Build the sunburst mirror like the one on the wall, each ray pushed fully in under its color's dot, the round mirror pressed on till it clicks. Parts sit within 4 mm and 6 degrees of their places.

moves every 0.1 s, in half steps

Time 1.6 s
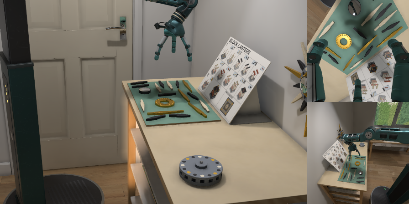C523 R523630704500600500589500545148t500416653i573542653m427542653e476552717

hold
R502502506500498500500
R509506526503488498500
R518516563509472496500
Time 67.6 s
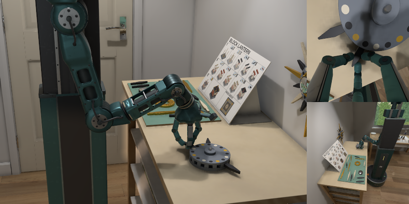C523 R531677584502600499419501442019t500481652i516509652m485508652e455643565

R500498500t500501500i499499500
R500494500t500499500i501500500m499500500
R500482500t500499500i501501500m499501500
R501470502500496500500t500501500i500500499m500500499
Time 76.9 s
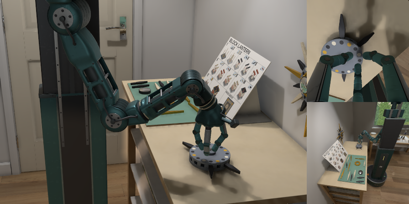C523 R545663554500600499405500468028t500478652i520511652m481511652e471638557

R477486630502440506500
R474494632502438506500
R471498631502438506500
R471502631503440505500
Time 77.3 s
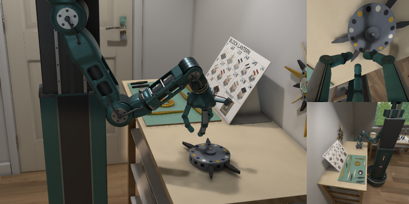C523 R539661583497600498429496429029t500477652i520511652m481511652e473637565

R468504631502440503500
R464506632502440503500
R463504630504442502500
R463504627503444500500
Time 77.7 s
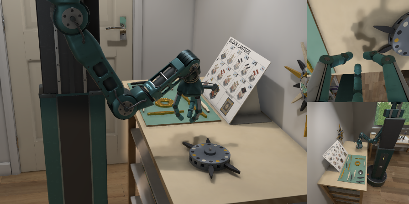C523 R532662611496600497467496406029t500477652i520511652m481511652e474635576

R461504628503446500500
R459504628504448499500
R456502625506452498500
R457500619506456498500
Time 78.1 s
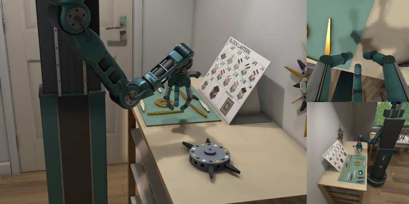C523 R523663639497600498506498400029t500477652i520511652m481511652e476631588

R461500607505462497500
R470500578505472497500
R479500550503482498500
R490500524
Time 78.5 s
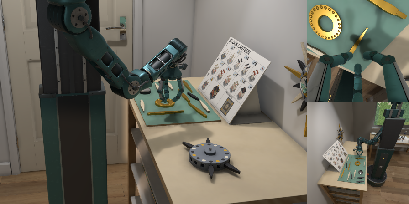C523 R517663657500600499528499404029t500477652i520511652m481511652e476627598

hold
hold
hold
hold
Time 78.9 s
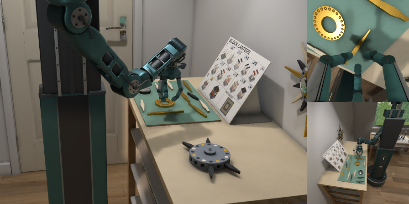C523 R516663658500600500529500404029t500477652i520511652m481511652e476627598

R499516498
R499538498
R498560497
R498570497
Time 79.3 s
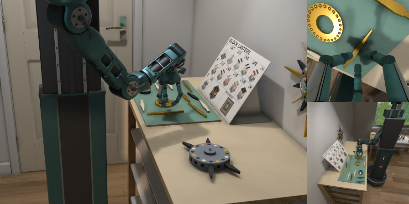C523 R516670657500600500528500404029t500477652i520511652m481511652e474628597

R499556498
R500534500
R500516500
hold
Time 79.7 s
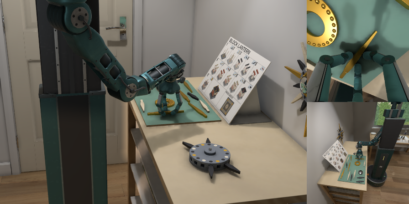C523 R516679657500600500528500404029t500477652i520511652m481511652e473629596

Rt500502500i499499500m502499500
Rt500504500i497498500m504498500
hold
Rt500504500i497498500m504498500
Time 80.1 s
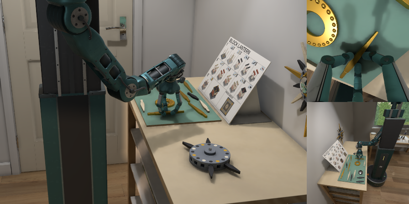C523 R516679657500600500528500404023t500480652i518510652m483510652e473629596

Rt500499500i497498500m504498500
Rt500499500i496498500m499500500
Ri496498500
Ri496498500
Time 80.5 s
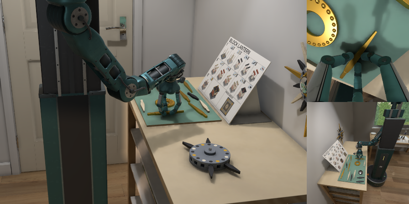C523 R516678657500600500528500404021t500479652i514508652m484509652e473629596

Ri499500500m501500500
Rt500503499i498499499m504498499
hold
Ri498499499
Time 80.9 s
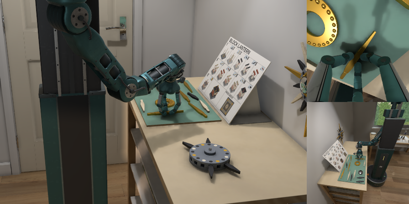C523 R516679657500600500528500404018t500480652i513508652m486508652e473629596

Ri498499499
hold
hold
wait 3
R497488500
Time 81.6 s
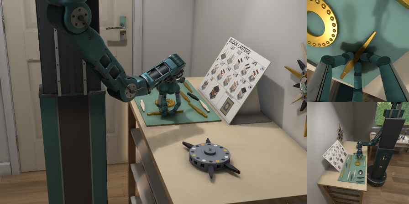C523 R516678657500600500528500404018t500480652i513508652m486508652e473629596

R502472496
R520462480501510502500
R543464460501522502500
R561472434500532503500
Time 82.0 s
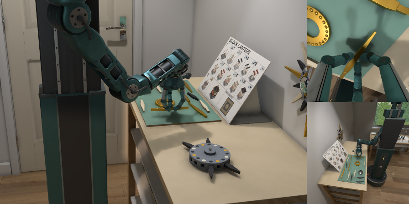C523 R522671651499600501518501402018t500480652i513508652m486508652e475629594

R573478413498538504500
R577484401497540502500
R574488398497540500500
R570490396497540500500
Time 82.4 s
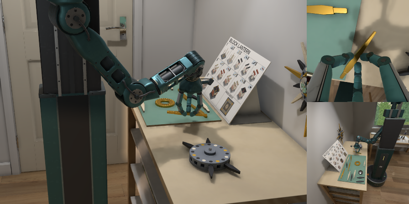C523 R538668630498600500488500401018t500480652i513508652m486508652e480630585

R568490392497540500500
R566490393499538498500
R565490392499538498500t500503499i499498499
R563490389499540498500i499498499
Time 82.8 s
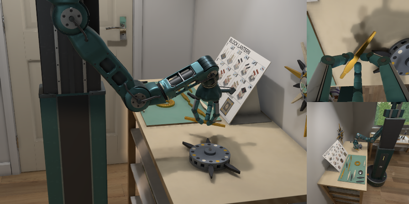C523 R552666606498600500460499409017t500480652i513507652m486508652e485629576

R557490388500540497500i499498499m501499500
R551490385502540496500i499498500
R547490383501538494500i500498500
R540490380499538496500i500498499
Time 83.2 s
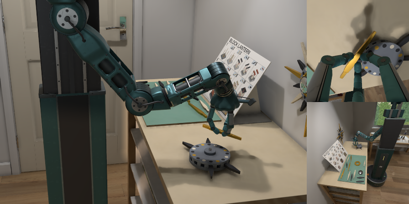C523 R563664581501600502435502424018t500480652i513507652m486508652e488628565

R534490380500536497500i499498499
R520494377502534499500i499498499m501499499
R505496373500532500500i499498500
R492498373498532501500i500498500
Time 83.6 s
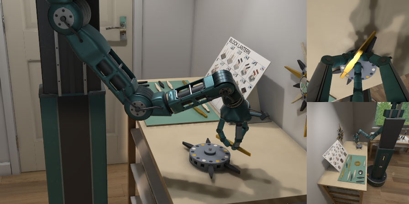C523 R566662554502600502418503443017t500480652i513507652m486508652e489627554

R485500376497530502500i499498500
R482502385497528502500i499498499
R481502398497524502500i499498499
R485502424497518502500i499498499
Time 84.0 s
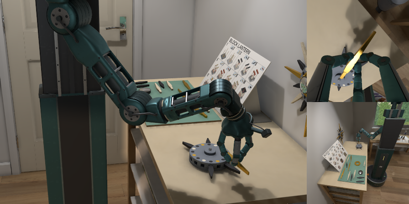C523 R562663530500600501408500461017t500480652i513507652m486508652e487627544

R490502451497510500500i500498499
R495500476497504500500i500498500
Ri500498500m500499500
Ri499498500
